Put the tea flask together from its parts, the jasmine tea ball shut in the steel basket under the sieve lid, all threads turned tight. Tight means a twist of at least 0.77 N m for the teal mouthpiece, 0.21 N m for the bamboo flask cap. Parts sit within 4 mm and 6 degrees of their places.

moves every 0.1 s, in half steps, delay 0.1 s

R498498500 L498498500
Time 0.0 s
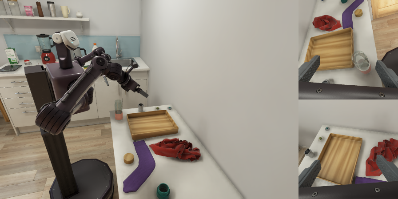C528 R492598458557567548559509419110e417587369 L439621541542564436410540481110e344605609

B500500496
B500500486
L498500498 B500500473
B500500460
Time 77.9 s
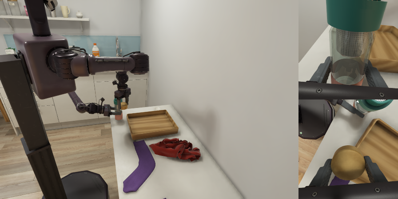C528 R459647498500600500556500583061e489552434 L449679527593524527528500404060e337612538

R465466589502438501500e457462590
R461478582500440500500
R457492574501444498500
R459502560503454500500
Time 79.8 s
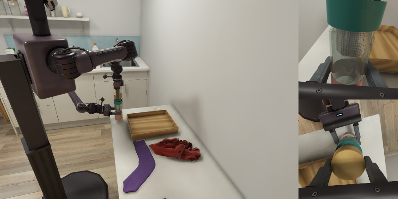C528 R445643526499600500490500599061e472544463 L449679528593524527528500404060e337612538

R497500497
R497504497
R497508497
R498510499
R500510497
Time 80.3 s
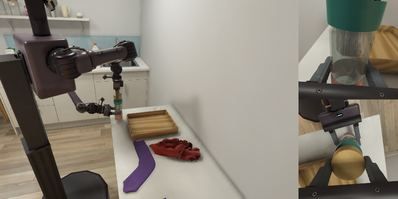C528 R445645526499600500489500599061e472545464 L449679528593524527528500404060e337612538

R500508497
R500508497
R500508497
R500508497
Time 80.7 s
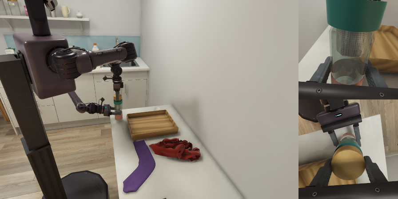C528 R445647527499600500490500599061e472546464 L449679528593524527528500404060e337612538

R498508496
R498508496
R498508496
R500498497
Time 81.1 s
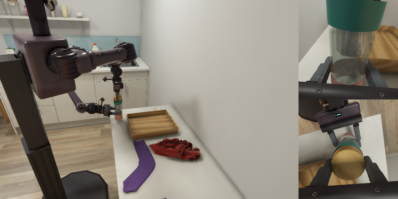C528 R445648527500600500490500599061e471547465 L449679527593524527528500404060e337612538

hold
R500498497500500500500
hold
hold
hold
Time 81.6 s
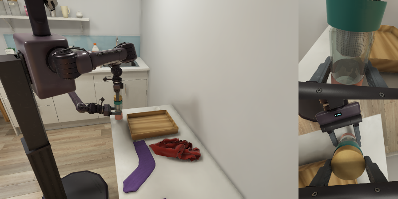C528 R445648527500600500490500599061e471547465 L449679528593524527528500404060e337612538

R498500496500542500500
R498500496498586499500
R500500497498600499500
R501502496500602500500e502514501
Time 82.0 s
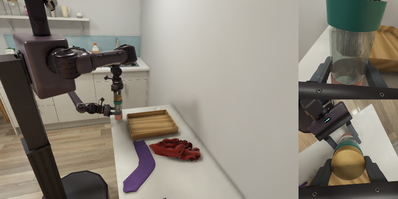C528 R445648527500600500531500595061e472550464 L448679527593524527528500404060e337612538

R501502496500602500500e497496503
R500502497500600500500e498500506
R500502497500600500500e497504503 Le503500500
R500502497500602500500e499504504
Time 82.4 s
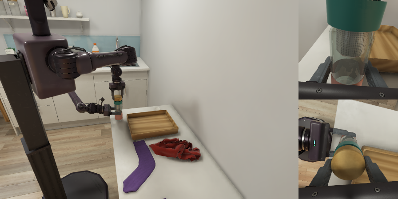C528 R445648526500600500589500546061e472551464 L449679527593525527528500404060e337612538

R500502497500602500500e496500505 Le504502498
R500502497500602500500e497502503 Le504502501
R500502497500600500500e497502503 Le504502501
R500502497498600499500e496506505
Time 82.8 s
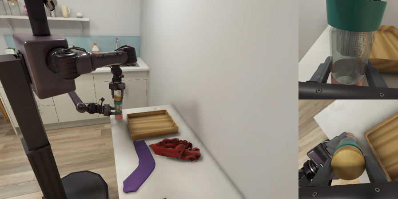C528 R445649526500600500595500470061e472551464 L449679527593525527528500404060e337612538

R500502497498602499500e496506505
R500502497501602498500e499500502
R501502496501600498500e500502500
R503502497500600500500e497502503 Le501502498
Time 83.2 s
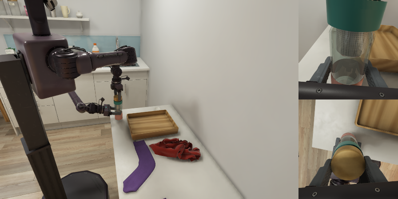C528 R445649526500600500547500412061e472551464 L449679527593525527528500404060e337612538

R503502497500602500500e499502504
R501502496498602499500e496500505
R501502496498602499500e498506506
R501502496498602499500e497504503 Le500504503
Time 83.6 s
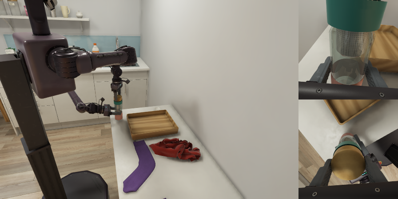C528 R445649527499600500471500404061e472551464 L449679527593525527528500404060e337612538

R501502496498600499500e497508503
R501502496498600499500e497504500
R501502496498602499500e496502502
R501502496498602499500e497500503 Le500502497
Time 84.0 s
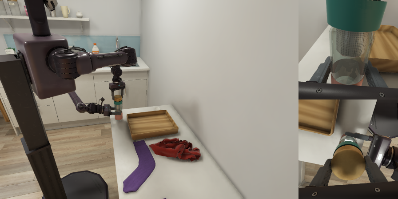C528 R445649527499600500412499452061e472552464 L449679527593525527528500404060e337612538

R502502494500602500500e500500503
R501502493498600499500e499504502
R501502496498600499500
R500502494498594499500e499522502
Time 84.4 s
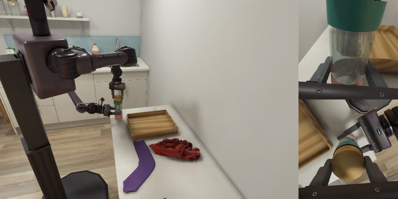C528 R445649527499600500404499528061e472552463 L449679527593524527528500404060e337612538

R501502496500558500500
R500502494500520500500
hold
hold
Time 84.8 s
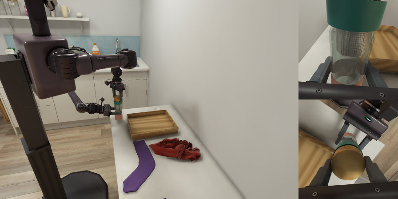C528 R445649527500600501420499560061e473555463 L449679527593524527528500404060e337612538

R500498497500500500500
hold
hold
hold
R500498497500500500511
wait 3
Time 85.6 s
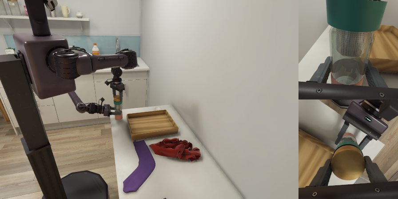C528 R445649527499600501420499561061e473555463 L449679527593524527528500404060e337612538

hold
hold
R497498497500496500500
R498500496500464500500
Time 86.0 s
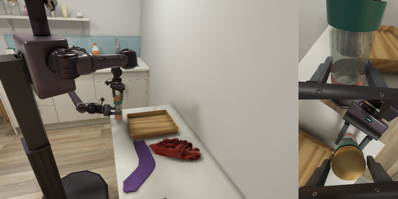C528 R445649527499600500420499560072e473555463 L449679528593524527528500404060e337612538

R501502496500424500500
R501500496500404500500e494474510
R497498497500400500500
R497496497501402498500
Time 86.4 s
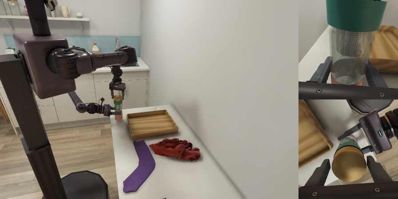C528 R445649526499600500400499507072e472552464 L449679528593524527528500404060e337612538

R500496497501402498500e488468511
R501498496500400500500
R500498497500400500500
R500498497500402500500
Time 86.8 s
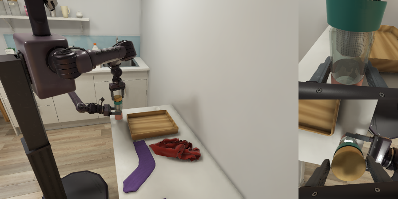C528 R445649526500600500424500435072e470545466 L449679528593524527528500404060e337612538

R500498497500402500500e481468513
R500498497500400500500
R500498497500400500500
R498498496500400500500
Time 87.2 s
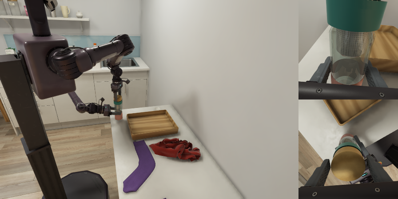C528 R445649526500600500490500401072e467538468 L449679528593524527528500404060e337612538

R500498497500402500500e489488506
R500498497502402501500e499500502
R500500497500402500500e503506500
R501500496500402500500
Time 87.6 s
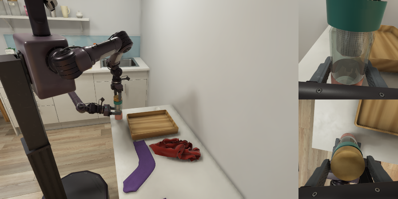C528 R445649526500600500562500421072e465535469 L449679528593524527528500404060e337612538

R500500497500400500500e499502502
R500498497500400500500e500502500
R500498497500402500500e499502502
R500498497500400500500e503506500
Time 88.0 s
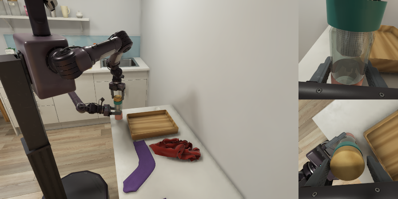C528 R445649526500600500599500486072e464534469 L449679528593524527528500404060e337612538

R498498496500404500500
R500498497502436501500e495496503
R500498497502474501500
hold
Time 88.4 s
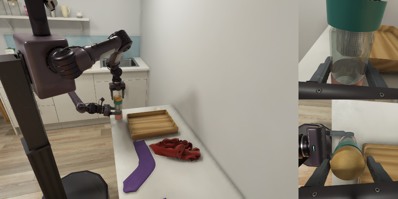C528 R445649527500600500591500542072e464533469 L449679528593524527528500404060e337612538

R500498497500500500460
R500500497500502500460
R498500496500502500460
hold
R500498497500500500490
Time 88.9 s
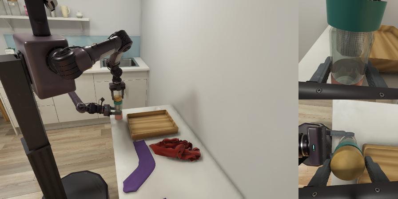C528 R445649526500600500590500543062e464534469 L449679528593524527528500404060e337612538

R500498497500500500490
R500498497500500500490
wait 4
R500498497500546500500
R500498497500590500500
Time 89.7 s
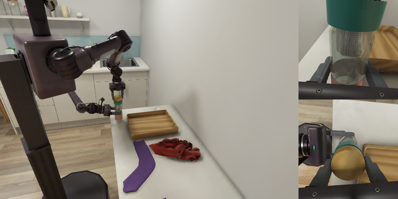C528 R445649526500600500592500538061e464534469 L449679528593524527528500404060e337612538

R501498496500604500500
R501498496500606500500
R500498497500606500500
R500498497500606500500
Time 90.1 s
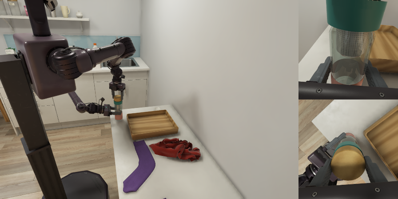C528 R445649526500600500592500460061e469541467 L449679528593525527528500404060e337612538

R500498497498606499500
R500498497498606499500
R500498497501606498500e507524495
R501500496501606498500
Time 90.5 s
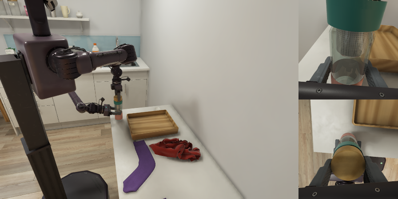C528 R445649527500600500534500406061e471549465 L449679528593525527528500404060e337612538

R501500496498606499500e498514499
R501498496498606499500e497508503
R500498497498606499500e496500502
R500498497500606500500e499500504
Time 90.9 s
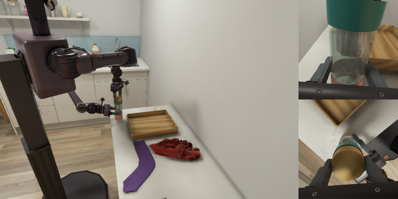C528 R445650526500600500454500411061e472552464 L449679527593525527528500404060e337612538

R500498497500606500500e499500504
R501498496500606500500e497498503 Le501500498
R500498494498606499500e497504503
R498498496498600499500e496502505
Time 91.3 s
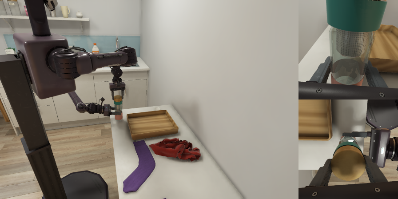C528 R445650527499600500404499473061e472552464 L449679527593525527528501404060e337612538

R500498497498576499500e495498506
R500498497500548500500
R500498497501538498500
R500498494500536497500
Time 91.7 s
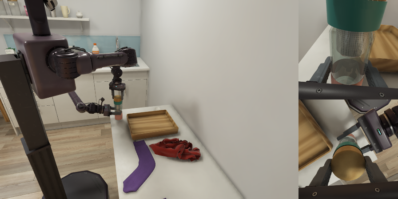C528 R445650527499600500403499524061e472553464 L449679527593525526527500404060e337612538

R501498496500536500500e500506500
R500498497500534500500
R500498497498522499500
hold
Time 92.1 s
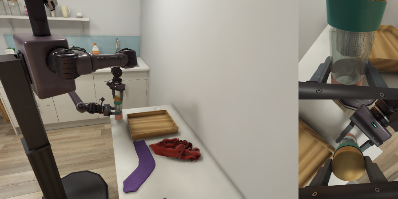C528 R445650526500600500411500546061e473554463 L449679527593525526526500404060e337612539

hold
R500498497501504498500
hold
hold
R501498498500514500500
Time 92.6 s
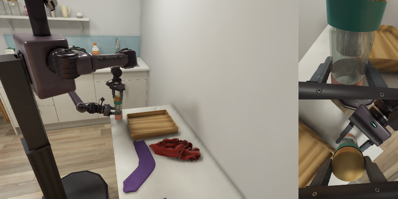C528 R445650526500600500412500547061e473555463 L449679527594525525526500404060e337612539

R501498498500522500500
hold
hold
hold
